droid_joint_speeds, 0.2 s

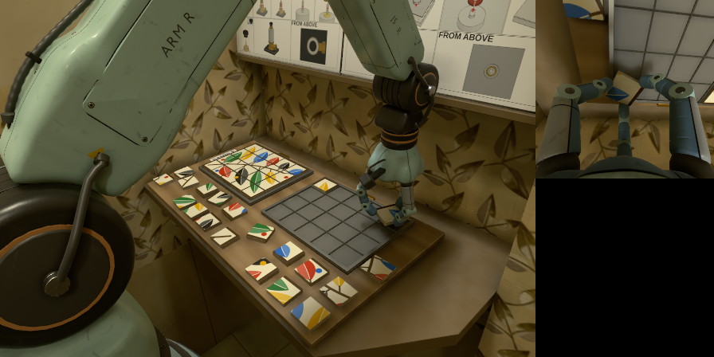R joints 17 36 100 7 35 -68, 481 -149 862, 3 2 -100, 70 71 4, 44, tips 0 -28 146, 28 15 146, -27 14 146. Torso joints 276. Base. Camera -103 -288 1294, 70 50 -51, 54 -84 -9

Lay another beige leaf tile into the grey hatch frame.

[-0.33, -0.03, -0.08, 0.07, 0.00, 1.82, 0.79, 0.000, 0.000, 0.000, 0.000, 0.000, 0.000, 0.004, 0.007, 0.002, 0.000, 0.000, 0.000, 0.00]
